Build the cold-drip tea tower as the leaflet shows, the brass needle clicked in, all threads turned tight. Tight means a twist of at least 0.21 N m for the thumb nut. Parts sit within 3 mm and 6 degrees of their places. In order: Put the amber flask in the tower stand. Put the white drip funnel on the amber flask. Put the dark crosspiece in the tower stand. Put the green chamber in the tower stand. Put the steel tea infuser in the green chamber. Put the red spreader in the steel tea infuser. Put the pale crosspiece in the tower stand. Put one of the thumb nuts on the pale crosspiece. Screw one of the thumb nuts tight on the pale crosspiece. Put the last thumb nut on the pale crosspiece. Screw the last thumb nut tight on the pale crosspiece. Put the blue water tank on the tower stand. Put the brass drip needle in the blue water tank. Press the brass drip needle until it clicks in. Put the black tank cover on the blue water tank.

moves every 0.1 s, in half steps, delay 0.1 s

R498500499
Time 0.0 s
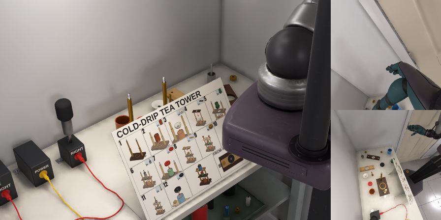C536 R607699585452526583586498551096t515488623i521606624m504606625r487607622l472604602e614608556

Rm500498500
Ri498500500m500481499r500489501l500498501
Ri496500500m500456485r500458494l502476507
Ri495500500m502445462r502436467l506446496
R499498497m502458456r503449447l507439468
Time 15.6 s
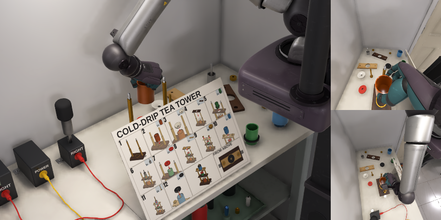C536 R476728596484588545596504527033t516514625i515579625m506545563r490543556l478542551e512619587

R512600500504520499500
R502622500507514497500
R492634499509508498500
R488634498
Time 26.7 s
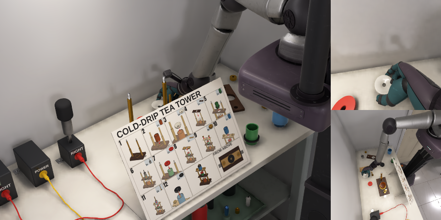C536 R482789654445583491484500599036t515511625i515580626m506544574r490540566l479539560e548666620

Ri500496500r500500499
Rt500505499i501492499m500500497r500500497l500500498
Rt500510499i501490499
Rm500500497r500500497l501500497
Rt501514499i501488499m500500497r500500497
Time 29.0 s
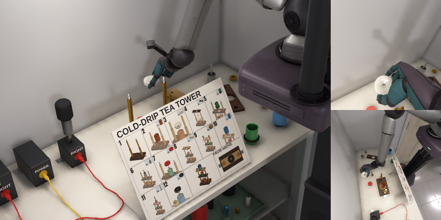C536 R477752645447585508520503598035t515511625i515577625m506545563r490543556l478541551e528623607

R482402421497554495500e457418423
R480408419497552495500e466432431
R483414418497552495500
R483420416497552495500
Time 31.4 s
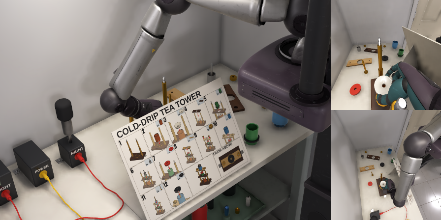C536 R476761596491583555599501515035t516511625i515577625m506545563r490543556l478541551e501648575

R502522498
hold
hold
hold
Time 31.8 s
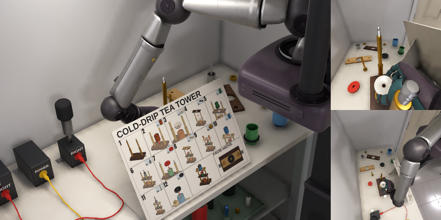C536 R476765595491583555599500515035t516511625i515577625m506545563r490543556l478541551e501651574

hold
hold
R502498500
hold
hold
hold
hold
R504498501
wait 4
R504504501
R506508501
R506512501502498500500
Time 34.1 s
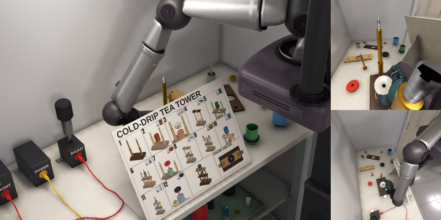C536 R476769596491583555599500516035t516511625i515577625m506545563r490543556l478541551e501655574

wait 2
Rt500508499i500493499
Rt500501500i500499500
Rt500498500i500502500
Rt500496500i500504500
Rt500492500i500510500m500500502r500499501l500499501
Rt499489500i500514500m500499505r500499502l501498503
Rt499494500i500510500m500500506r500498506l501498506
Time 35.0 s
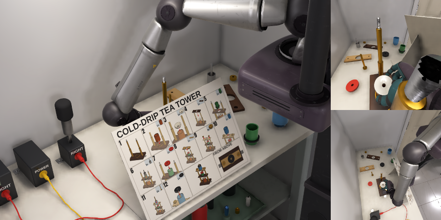C536 R476769596491583555599500516045t516505625i515585625m506545564r490543556l478541552e501655574

Rm500500506r500499504l500500504
Rm500500506r500498506l500500502
Rm500499505r500499505l500500502
R502492498
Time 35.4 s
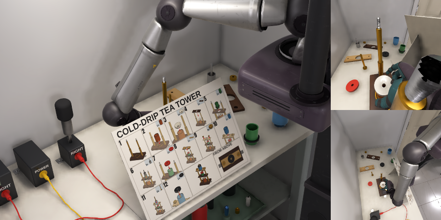C536 R476769596491583555599500516052t515501625i515592625m506544572r490540563l478540556e501655574

R502474498
R504452499r500500501l500500502
R506426499498502500500
R510402500496504499500l501500501
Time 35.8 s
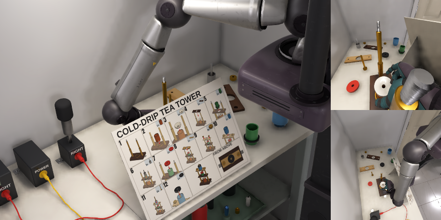C536 R476765596491583555599500516052t515501625i515592625m506543574r490540566l478539559e501650575

R516380501492510499500
R522368504488514498500e529382540
R527370509484518497500e539384544
R532382514480518496500
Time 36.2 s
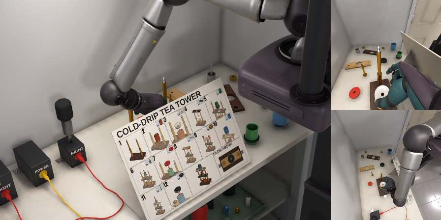C536 R479747596494585552599500511052t515501625i515592625m506543574r490540566l479539559e505632581

R539398521480518496500
R547416533482514497500
R549432554482510499500
R549448574482504499500
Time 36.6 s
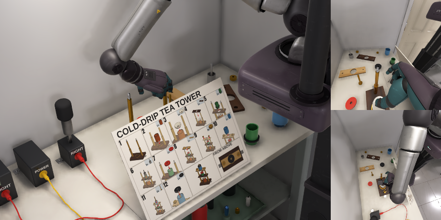C536 R485731599499590543600500502052t515501625i515592625m506543574r490540566l479539559e513618589

R549466590482500499500
R553486597484498499500
R563506601484494501500
R575528599484492501500
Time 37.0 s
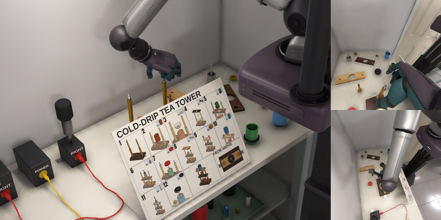C536 R492727612500594534600499502052t515501625i515592625m506543574r490540566l479539559e523613599

R588546599484490501500
R595562595484490499500
R599572591484490499500
R602578588484490499500
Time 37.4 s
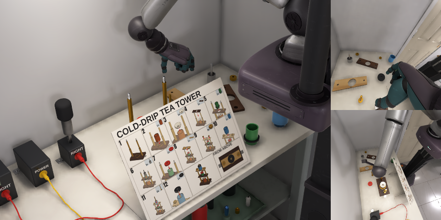C536 R505734628498597525600500507052t515501625i515592625m506543574r490540566l479539559e533616608

R602580586484488499500
R601582583484488499500
R599584583486488499500
R599586583486488497500
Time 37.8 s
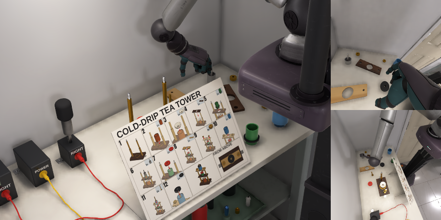C536 R520747641498599516599500513052t515501625i515592625m506543574r490540566l479539559e542624617

R599588581486488497500
R599588579486490497500
R596590576486490497500
R590590573486490497500
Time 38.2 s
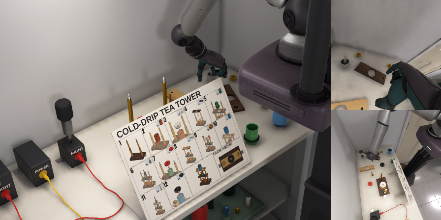C536 R536761654498600508598500519052t515501625i515592625m506543574r490540566l479539559e551636623

R580588563488490498500
R564582552490492498500
R545572535
R527558519
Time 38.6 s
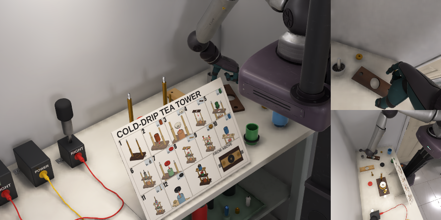C536 R548775664500600501597500524052t515501625i515592625m506543574r490540566l479539559e557649626

R513536508
R506518503500500500500
R502506500
hold
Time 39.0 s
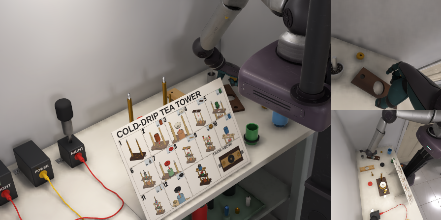C536 R550781666500600500597500525052t515501625i515592625m506543574r490540566l479539559e558654626

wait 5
R501498496
R499498496
hold
hold
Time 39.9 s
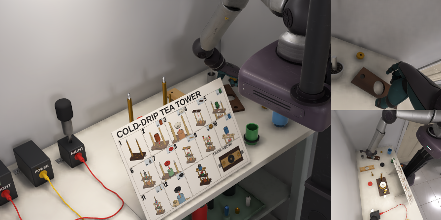C536 R550782665500600500597500524052t515501625i515592625m506543574r490540566l479539559e557654626

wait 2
Rt500499500i501501500m500500502
Rt500496500i503506500m499503518
Rt500491500i506510500m499517539
Rt500489499i506509500m500548547
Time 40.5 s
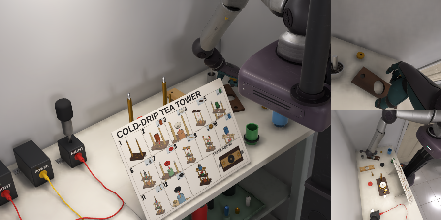C536 R550781665500600500597500524061t515496625i518599626m505546594r490540566l479539559e557654626

Rt500491499i506507499m501559532
Rm501539512
Rm501522500
hold
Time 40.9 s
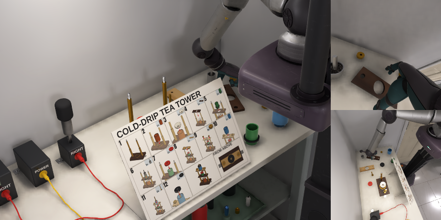C536 R550782665500600500597500524096t515488623i524605624m506601626r490540566l479539559e557654626

R502500498t500503501i500497501m500497499
R500514498t500511502i500488501m500489500
R499530496t500511501m500488500
R499542496t500512500i500489499m500495500
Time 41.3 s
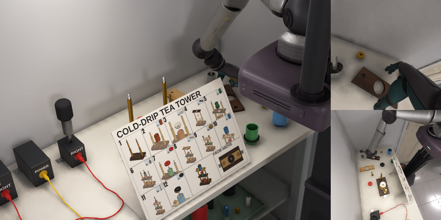C536 R550783665500600500597500524083t515497625i524595626m506595625r490540566l479539559e557656625

R499544496t500503500i500497500m500495500
R500534498t500504500i500497500
R500520498t500504500i500497500r500500499
Rt500501500i500499500r500500501
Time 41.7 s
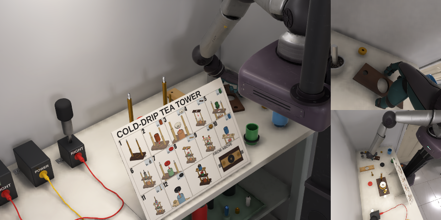C536 R550789665500600500597500524072t515503625i524590625m506590625r490540566l479539559e557662624

Rt500502500i500499500m500498500r500500499
R500500498t500499500i500501500m500499500r500500501
Rm501500500
Rm500501500
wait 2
Rt500504500i500495500m500495500
Rr500500499
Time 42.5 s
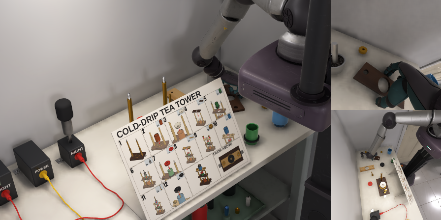C536 R549790665500600500597500524070t515504625i524589625m506590625r490540567l479539559e556663624

Rt500504500i500495500
Rt500504500i500495500m500495500
Rt500504500i500495500m500495500
Rt500504500i500495500m500495500
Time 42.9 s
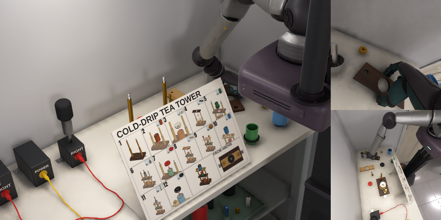C536 R550790665500600500597500524059t515509625i524582625m506584625r490540566l479539559e556663624

Rt500504500i500495500m500495500
Rt500499500i499500500m500495500
Rm500495500
Rt501512499i499494499m500495499
Rt502530495i499486498m500489497r500500497l500500498
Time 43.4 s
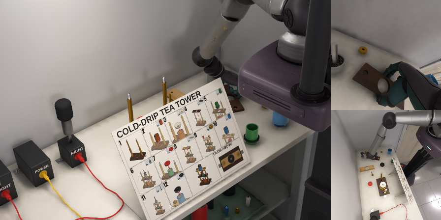C536 R550790665500600500597500524057t515508625i523581625m506579625r490540566l479539559e556662624

Rt504544488i499479496m499482494
Rt503543488i499479496m499481494r500500497l501500497
Rt503544487i498476495m499478494r500500497
Rr500500497l501501498
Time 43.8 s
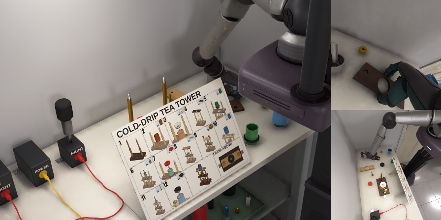C536 R549790665500600500597500524052t515513624i524579625m506579625r490540563l479539557e556663624

Rr500500497l500500498
hold
Rr500500497l500500498
hold
R500494498
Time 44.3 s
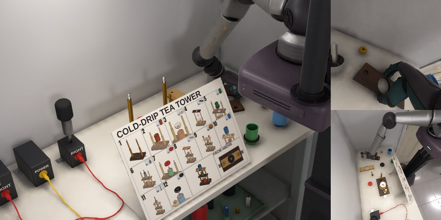C536 R550790665500600500597500524052t514512625i523579625m506579625r490540558l479540553e556662624

R500478498r500501498l500501498
R499458496500496500500
R491436492500492500500e490434508
R481424482500484500500t505544486r499502499l500501499
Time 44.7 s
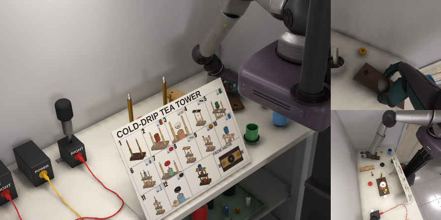C536 R549785665500600500597500526052t514512625i523579625m506579625r491541557l478541551e556657625

R467416472500474500500
R454412461500464500500
R445412453500458500500
R438414448500452500500
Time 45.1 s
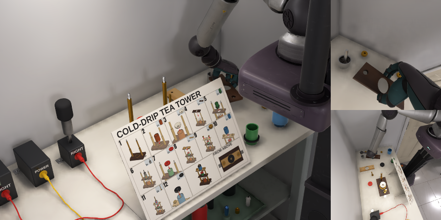C536 R543772660500600500591500542051t515513624i523579625m506579625r490542556l478542551e552641624

R437416446500450500500
R435418445500450500500
R436420448500450500500
R434422447500450500500
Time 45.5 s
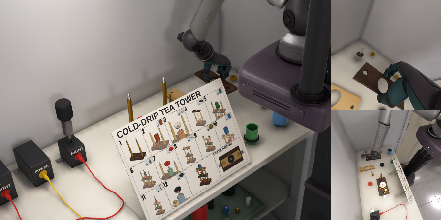C536 R532759652500600500576500565051t515513624i523579625m506579625r490542556l478542551e546626620

R434424447500450502500
R435426445500450502500
R437426446498450500500
R437426446498450500500t503543486r500501500
